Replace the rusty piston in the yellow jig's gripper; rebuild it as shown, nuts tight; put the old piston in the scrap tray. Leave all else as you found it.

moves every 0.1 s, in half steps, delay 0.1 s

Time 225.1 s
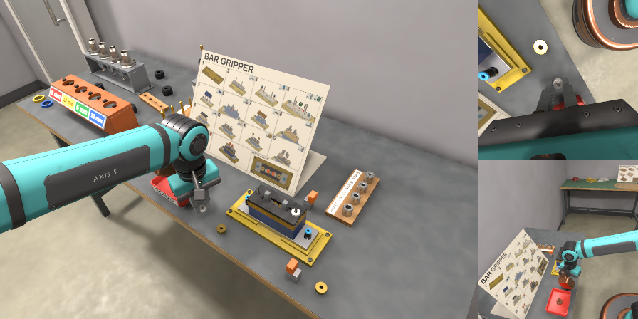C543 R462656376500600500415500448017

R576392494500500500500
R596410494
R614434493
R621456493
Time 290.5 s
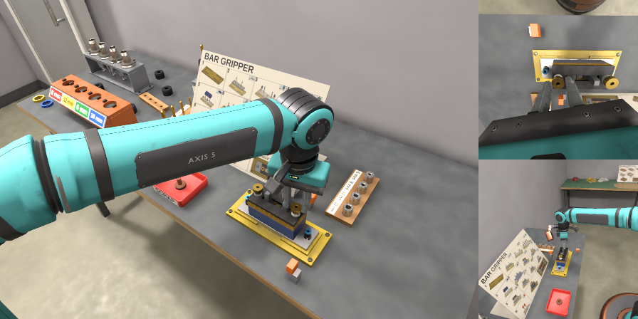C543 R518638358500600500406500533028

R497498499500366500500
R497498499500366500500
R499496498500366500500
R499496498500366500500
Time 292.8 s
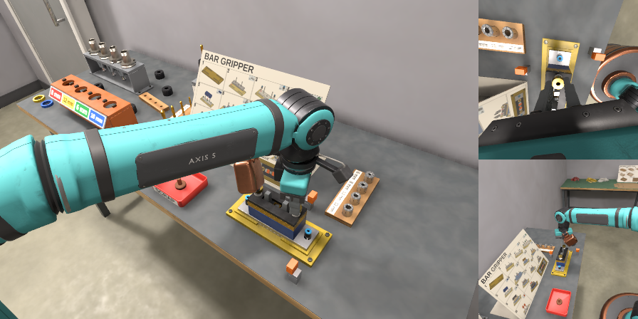C543 R518638358500600500459500409022

R496498498500634500500
R496498498500634500500
R496498498500634500500
R496498498500634500500
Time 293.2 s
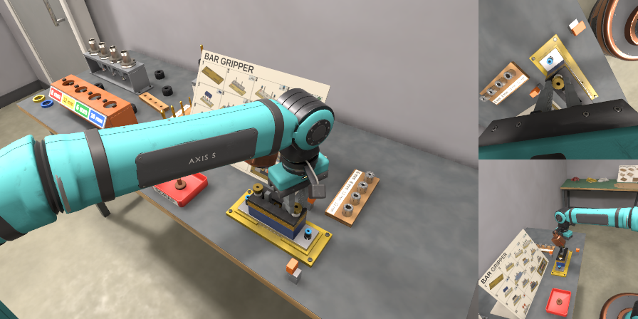C543 R519638358500600500407500464022

R496498498500634500500
R496498498500634500500
R496498498500634500500
R496498498500634500500
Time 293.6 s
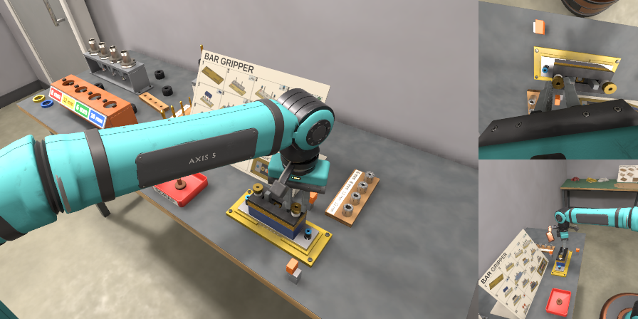C543 R519638358500600500409500541022

R496498498500634500500
R496498498500634500500
R496498498500634500500
R496498498500634500500
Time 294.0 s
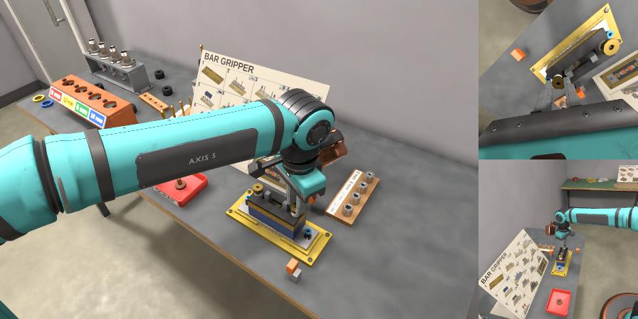C543 R519638358500600500464500593022

R496498498500636500500
R496498498500636500500
R497498499500634500500
R497498499500634500500
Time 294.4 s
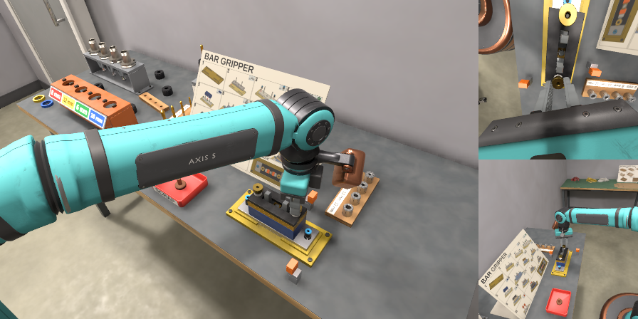C543 R519638358500600500541500591022

R497498499500634500500
R497498499500634500500
R497498499500634500500
R497498499500634500500
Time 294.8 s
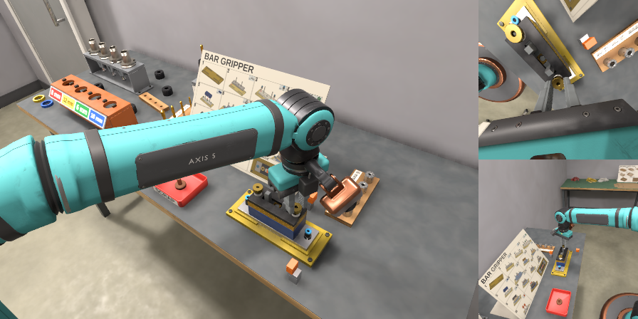C543 R519638358500600500594500535022

R497498499500634500500
R497498499500634500500
R497498499500628500500
R497498499500592500500
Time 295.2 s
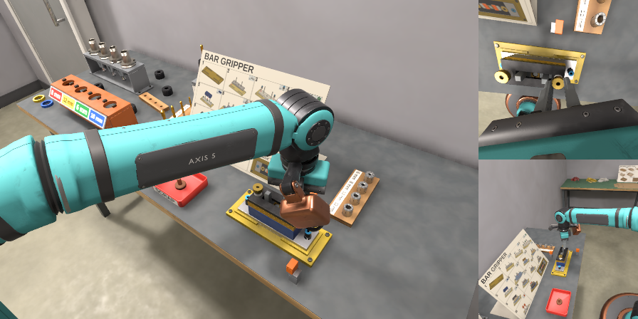C543 R519638358500600500591500459022

R497498499500548500510
R497498499500516500506
hold
hold
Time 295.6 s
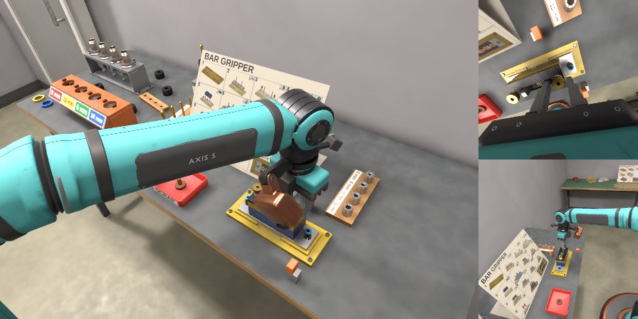C543 R518638358500600500568500426028

R497498499500492500500
R497496499500456500500
R497496499500414500500
R499494498500384500500
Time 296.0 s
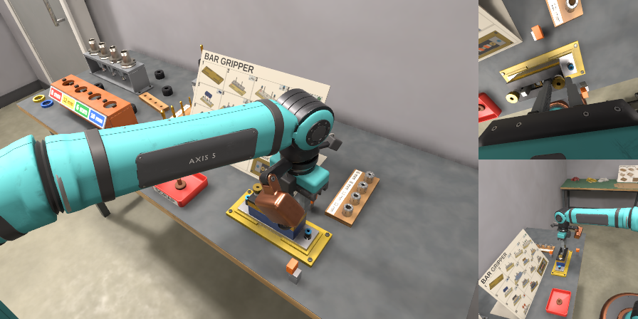C543 R518638358500600500572500431028

R499496498500370500500
R497496499502366499500
R496496498502366499500
R496496498502366499500
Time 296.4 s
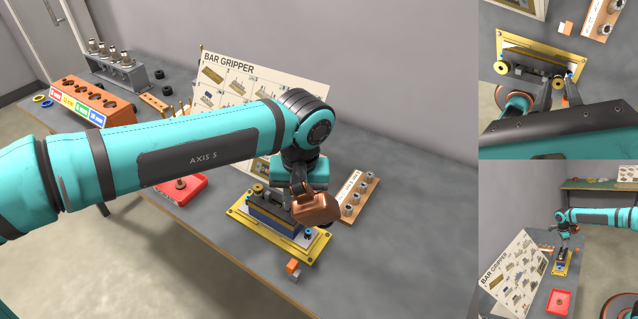C543 R519638358500600500600500495028

R497496499499366498500
R497498499499366498500
R497498499500366500500
R497498499500366500500
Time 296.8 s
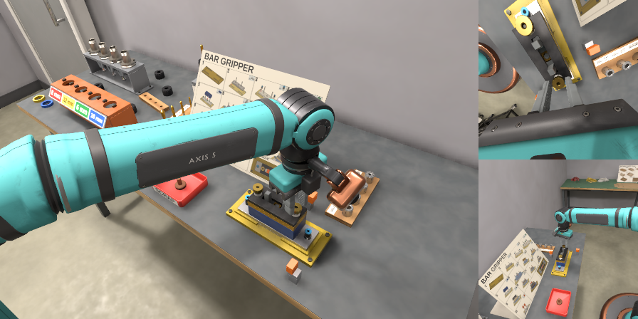C543 R518638358500600500574500567028

R499498498502366499500
R497496499502366499500
R496496498502366499500
R497496499500366500500
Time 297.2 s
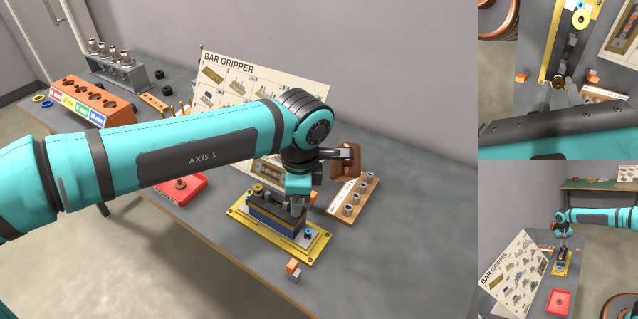C543 R518638358500600500505500600028

R499498498500366500500
R499498498500366500500
R499498498500366500500
R497496499500366500500
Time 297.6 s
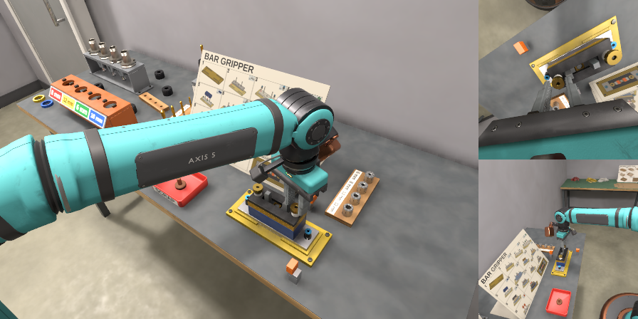C543 R519638358500600500433500574028

R497498499500366500500
R497498499501366502500
R497498499501366502500
R499496498500366500500
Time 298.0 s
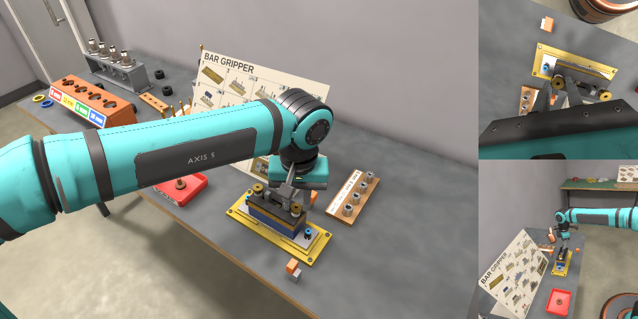C543 R518638358501600500400501504028

R499496498500366500500
R497496499500366500500
R497498499500366500500
R497498499500366500500
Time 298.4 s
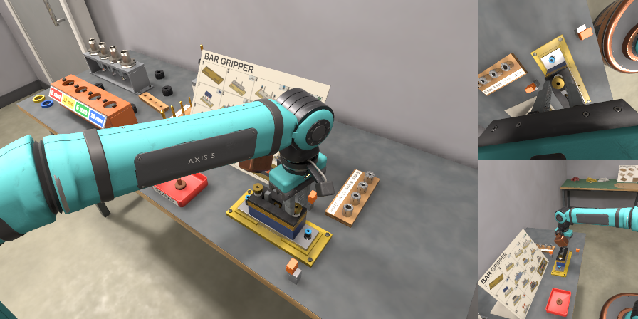C543 R518638358500600500426500432028

R497498499500372500500
R497498499500408500500
hold
hold
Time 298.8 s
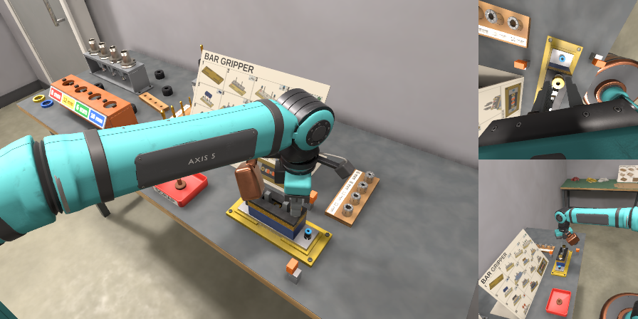C543 R518638358500600501490501401028

hold
hold
R499498498499500498472
hold
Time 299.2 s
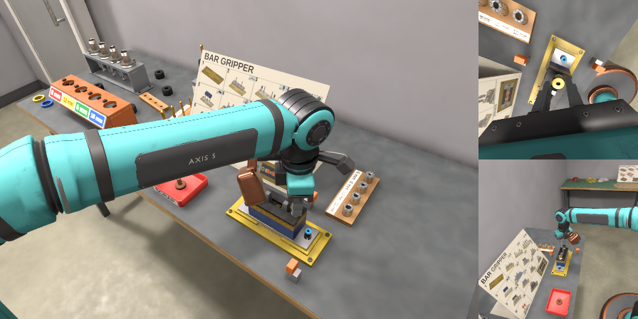C543 R518638358500600500497500400027

hold
R497498499500500500500
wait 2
R497498499500544500500
R497498499500588500500
R497498499500622500500
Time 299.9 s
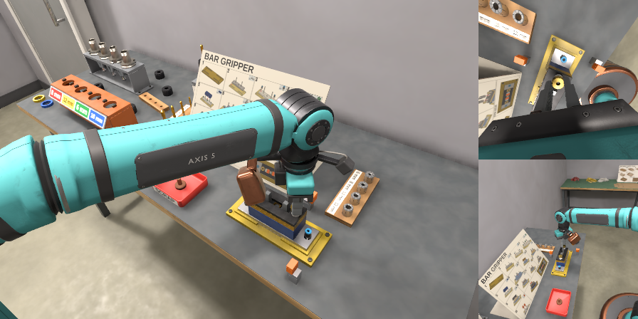C543 R518638358500600500492500400022

R499498498500630500500
R498498497500632500500
R498498497500634500500
R496498498500634500500
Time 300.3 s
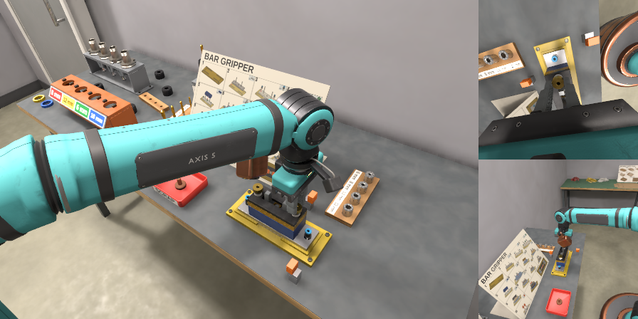C543 R518638358500600500428500431022

R496498498500634500500
R496498498500634500500
R496498498500634500500
R496498498500636500500
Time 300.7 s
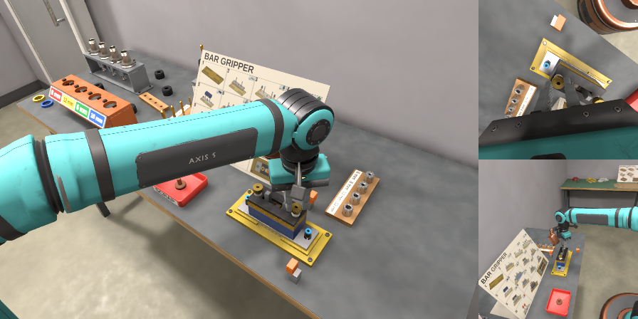C543 R519638358500600500400500502022

R496498498500634500500
R496498498500634500500
R496498498500634500500
R496498498500634500500
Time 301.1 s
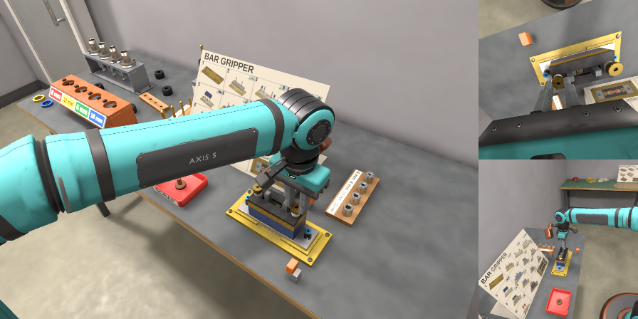C543 R519638358500600500431500572022

R496498498500634500500
R496498498500634500500
R496498498500636500500
R496498498500636500500
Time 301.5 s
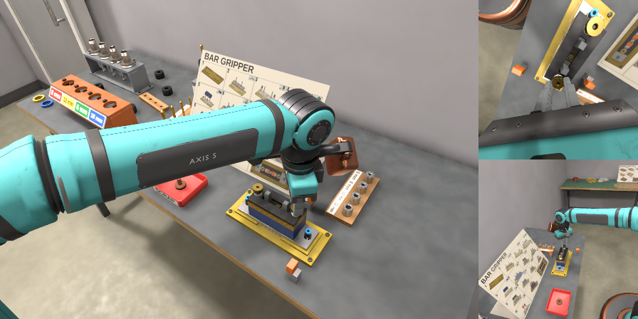C543 R519638358500600500503500600022

R496498498500634500500
R496498498500634500500
R497498499500634500500
R497498499500634500500
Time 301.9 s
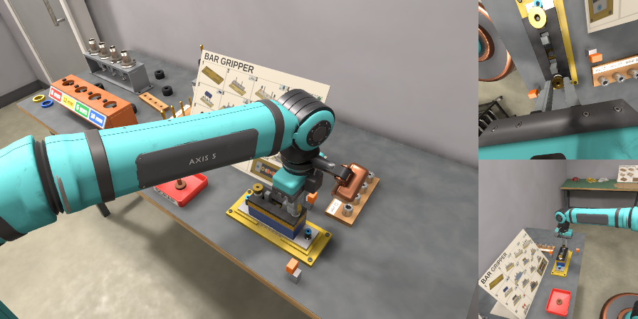C543 R519638358500600500573500569022

R497498499500634500500
R497498499500634500500
R497498499500634500500
R497498499500634500500
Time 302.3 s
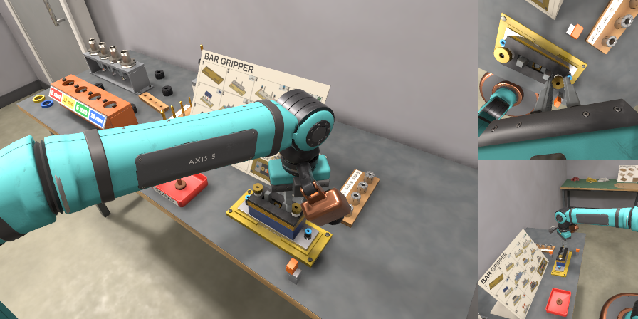C543 R519638358500600500600500497022

R497498499500628500500
R497498499500590500500
R497498499500548500510
R497498499500518500506
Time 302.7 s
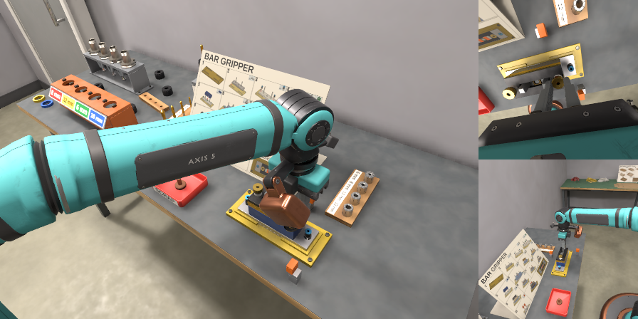C543 R518638358500600500573500432022

hold
hold
R497498499500492500500
R497498499500456500500
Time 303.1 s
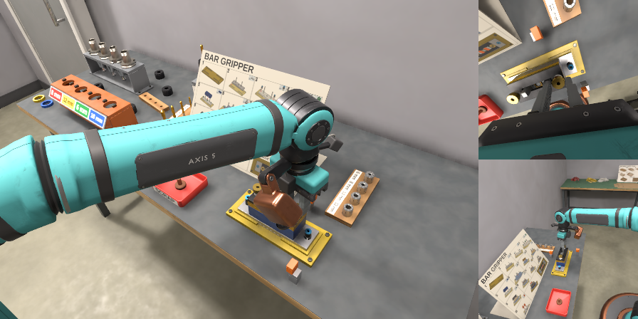C543 R518638358500600500567500426028

R497496499500414500500
R499496498500382500500
R499496498500368500500
R497496499500366500500
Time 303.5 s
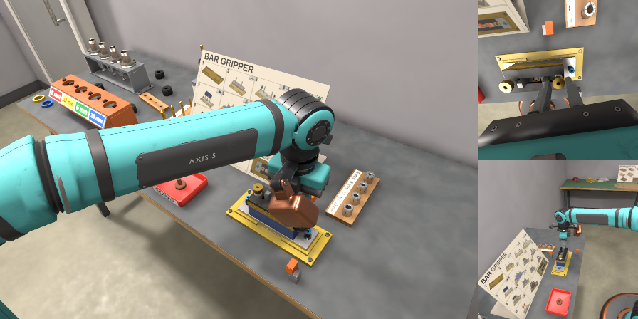C543 R518638358500600500590500457028

R497496499502366499500
R496496498502366499500
R496496498502366499500
R497496499499366498500
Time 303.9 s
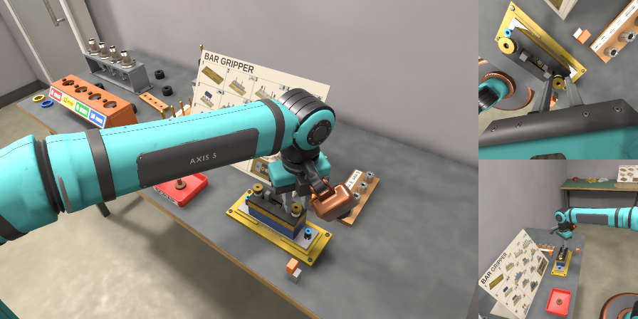C543 R519638358500600500594500534028

R497498499499366498500
R497498499502366499500
R497498499502366499500
R499496498502366499500
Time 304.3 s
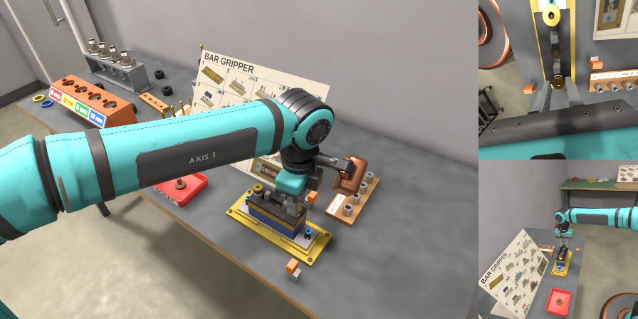C543 R518638358500600500543500591028

R499496498500366500500
R499496498500366500500
R497498499500366500500
R497498499500366500500
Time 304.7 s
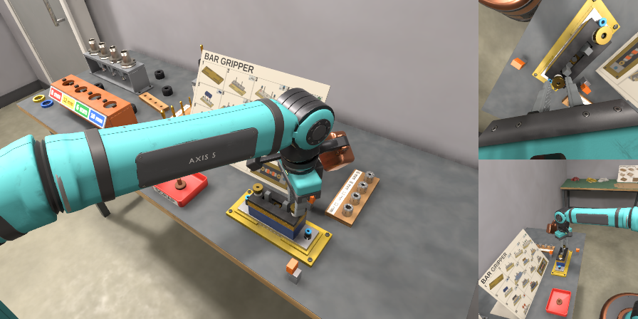C543 R519638358500600500466500594028

R497498499500366500500
R497498499500366500500
R497496499501366502500
R496496498501366502500
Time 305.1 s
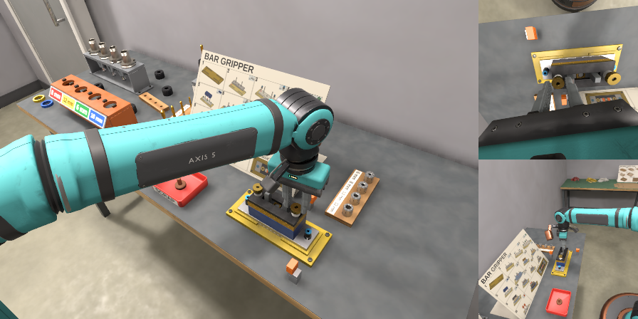C543 R518638358500600500409501542028

R499498498501366502500
R499500498500366500500
R499500498500372500500
R497498499500408500500
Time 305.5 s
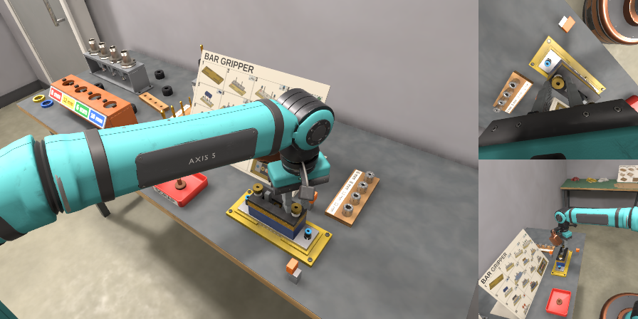C543 R518638358500600500406500466028

R497498499
hold
hold
hold
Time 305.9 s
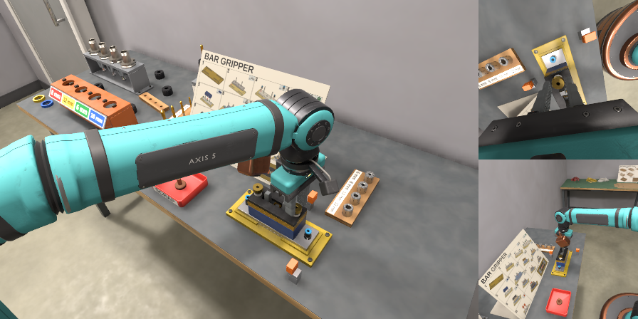C543 R518638358500600500427500432028

R497496499500500500472
hold
hold
hold
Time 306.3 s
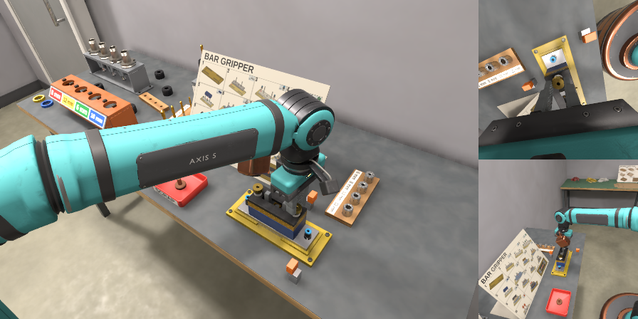C543 R518638358500600500427500431022

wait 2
R497496499500546500500
R497496499500592500500
R497496499500628500500
R497496499502638499500
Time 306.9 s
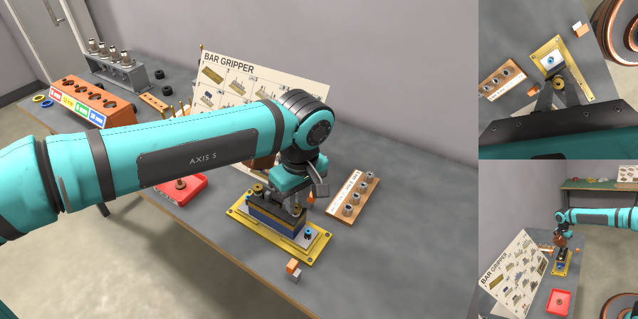C543 R519638358500600500410500457022

R496496498502642499500
R496496498500642500500
R496496498500642500500
R497498499499644498500
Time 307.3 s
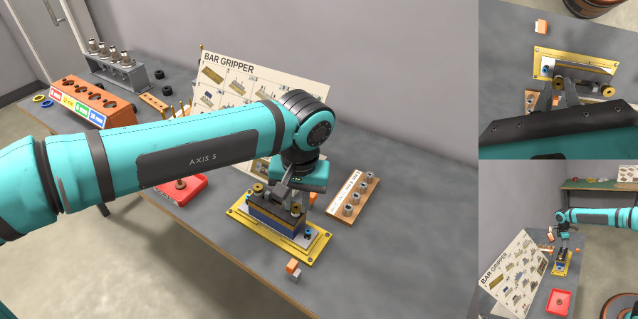C543 R518638358499600500407499537022

R497498499499644498500
R499498498499642498500
R499498498499642498500
R499498498499642498500
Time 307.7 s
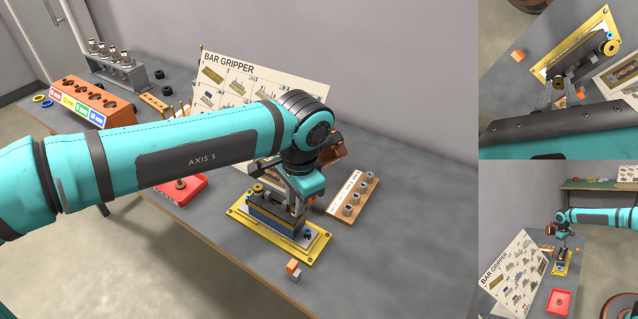C543 R518638358500600501465499594022

R499498498498642501500
R499498498498642501500
R499498498498642501500
R499498498497644499500
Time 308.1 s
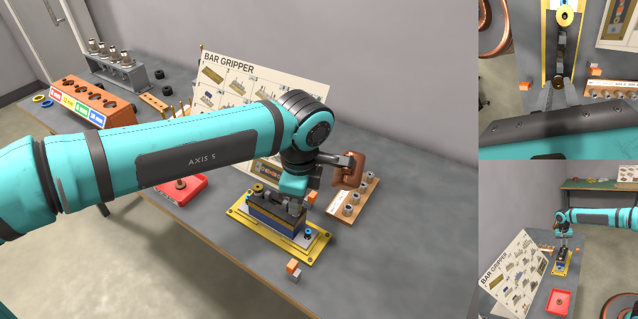C543 R518638358500600501546499589022

R498498497497644499500
R498498497498640501500
R498498497498624501500
R498498497498608501500
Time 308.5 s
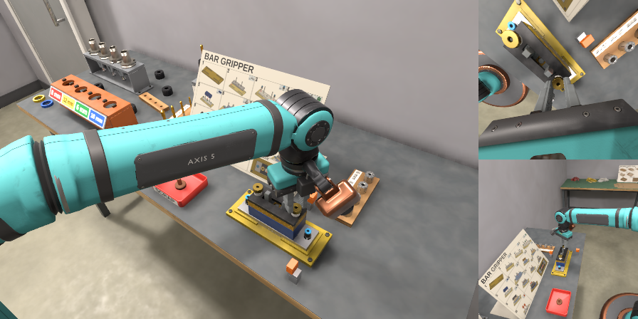C543 R518638358501600501596499527022

R498498497498596501500
R498498497498590501500
R498498497500590500500
R497498499500588500500
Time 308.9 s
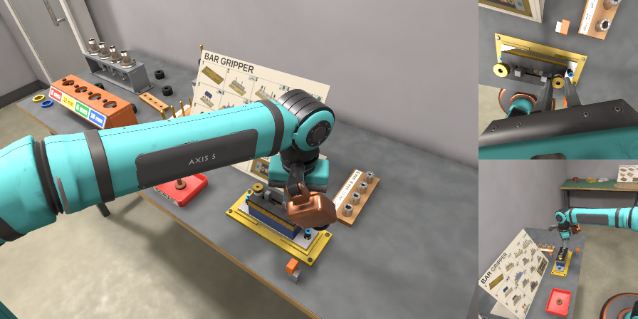C543 R518638358500600500596500472023

R498498501500562500500
hold
hold
hold
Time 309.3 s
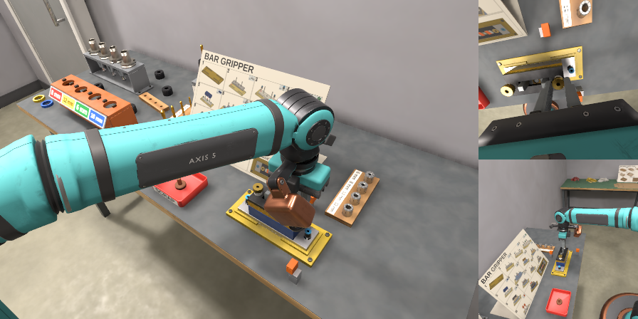C543 R519638358500600500581500442023

hold
R495498496500500500510
R495498496500500500505
hold
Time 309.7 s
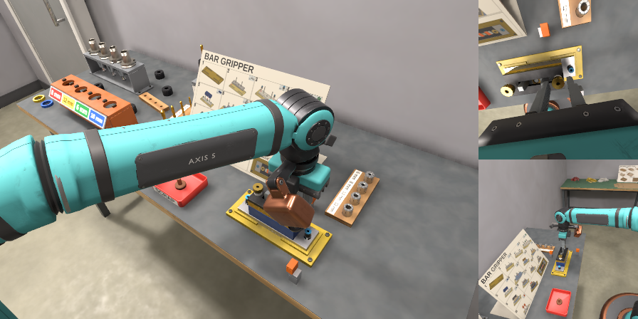C543 R519638358500600500581500441033

hold
hold
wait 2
R498484497500496500500
R498474492500488500509
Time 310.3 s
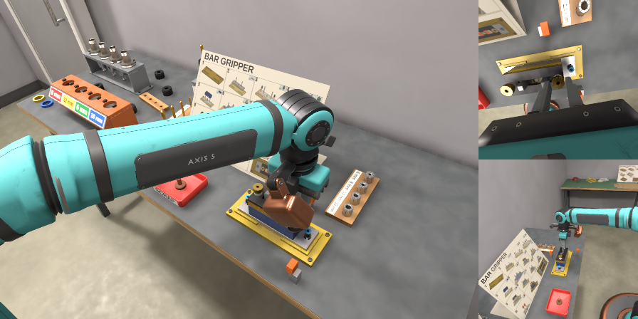C543 R518638358500600500581500442028

R494470474500458500500
R491478454500426500500
R488488437500398500500
R489494430500386500500
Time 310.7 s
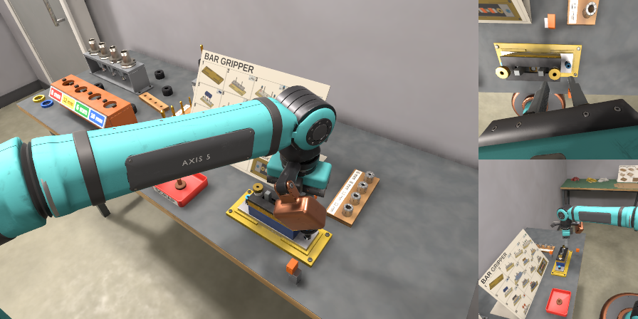C543 R518635353500600500594500466037

R488498426499380498500
R488506426499380498500
R487520427499380498500
R487536431500386500500
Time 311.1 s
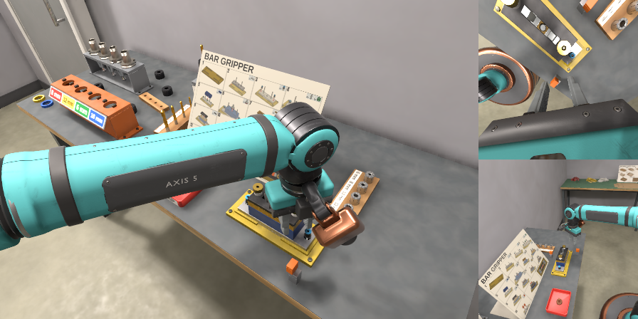C543 R516635341500600500594500534037

R490552443500408500500
R493560460500436500500
R495550480499466498500
R497536490499484498500
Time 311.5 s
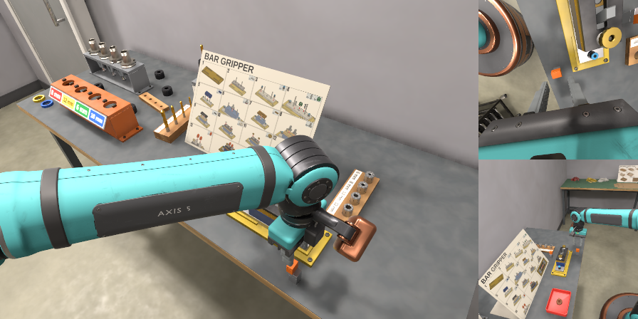C543 R515644332499600500566500575037

R497520495
hold
hold
hold
